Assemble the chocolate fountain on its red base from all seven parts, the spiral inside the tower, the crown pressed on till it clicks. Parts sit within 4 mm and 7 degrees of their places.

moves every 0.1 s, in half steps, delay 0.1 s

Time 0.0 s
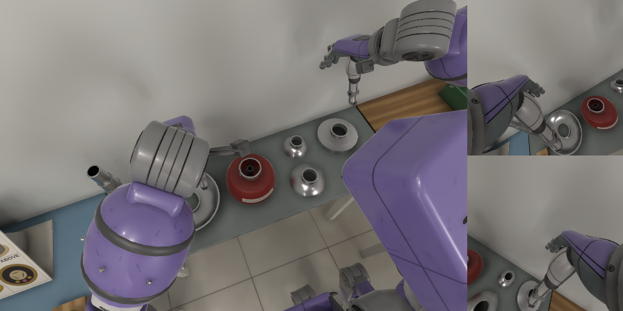C563 R551616356500600500464500593096t515488623i521606624m504606625r487607622e630597329 L473609306500600500535500406096t515512623i521394624m504394625r487393622e453606231

hold
B498502499
B494506496
B488512493
B481518489
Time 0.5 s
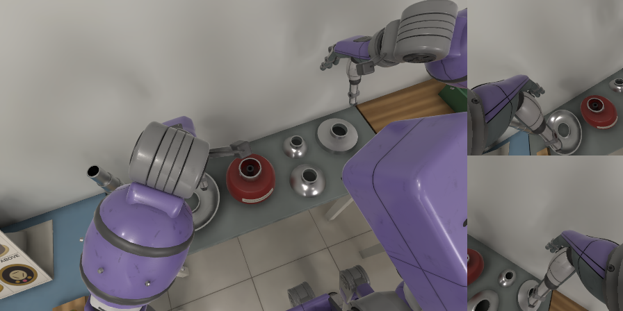C563 R551616354500600500465500594096t515488623i521606624m504606625r487607622e630597328 L473609305500600500535500406096t515512623i521394624m504394625r487393622e453606230

B476523486
B471527482
B468531481
B464534479
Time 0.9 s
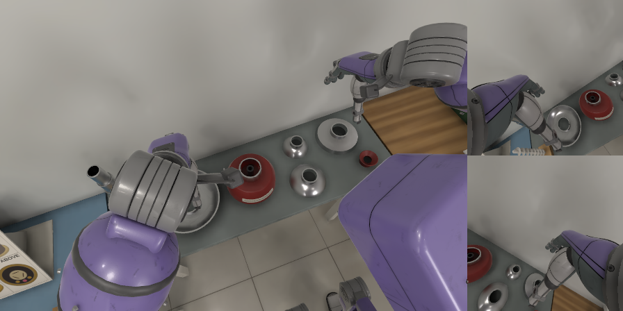C563 R551616341500600500469500595096t515488623i521606624m504606625r487607622e629597313 L471609296500600500530500405096t515512623i521394624m504394625r487393622e448606223

B463536478
B463536477
B463537477
B464535478
